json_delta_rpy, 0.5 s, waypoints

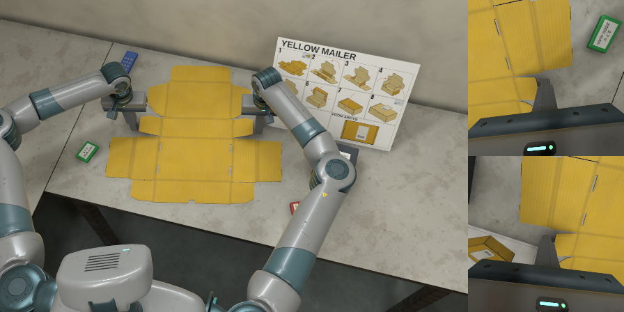R 746 -178 21, -1 3 -100, -14 99 3, 0. L 688 226 21, 0 -3 -100, -14 99 -3, 0. Base. Camera -73 -227 1396, 46 7 -89, 17 -99 1

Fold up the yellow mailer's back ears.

{"right": {"position": {"x": -4.8, "y": 29.1, "z": 26.3}, "rotation": {"roll": 12.2, "pitch": 1.7, "yaw": 0.2}}, "left": {"position": {"x": 3.4, "y": -28.9, "z": 26.6}, "rotation": {"roll": -12.0, "pitch": -1.8, "yaw": 0.3}}, "base": {"forward": 0.1, "left": -0.2, "turn_left": 0.0}}
